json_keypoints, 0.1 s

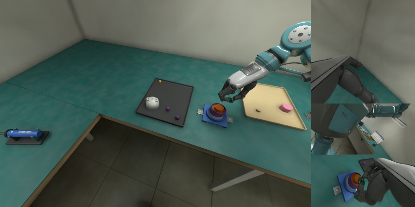R 541 -219 84, 0 3 -100, -26 96 3, 10, tips 18 28 107, 18 63 108, 6 44 67. L 530 153 432, 69 -45 -56, -57 -82 -4, 96, tips 15 12 123, 21 -106 124, 4 -106 125. Base. Camera 215 8 407, 66 7 -75, 10 -99 0
{"right": {"points": [541.9, -222.6, 203.5, 545.4, -233.3, 83.1, 537.4, -204.3, 84.1], "thumb": [17.6, 28.2, 107.2], "index": [18.0, 63.0, 108.4], "middle": [6.3, 43.6, 67.3]}, "left": {"points": [447.7, 207.0, 499.4, 497.5, 105.0, 429.6, 563.4, 200.4, 433.7], "thumb": [15.1, 11.9, 123.1], "index": [21.2, -105.7, 124.2], "middle": [4.1, -106.2, 125.3]}, "base": [0.0, 0.0, 0.000]}

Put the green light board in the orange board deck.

{"right": {"points": [539.8, -215.7, 203.5, 544.2, -224.2, 83.2, 533.0, -199.9, 84.0], "thumb": [17.6, 30.4, 105.6], "index": [18.7, 59.0, 106.5], "middle": [6.2, 43.6, 67.1]}, "left": {"points": [447.8, 207.0, 499.4, 497.6, 104.9, 429.7, 563.5, 200.3, 433.7]}}
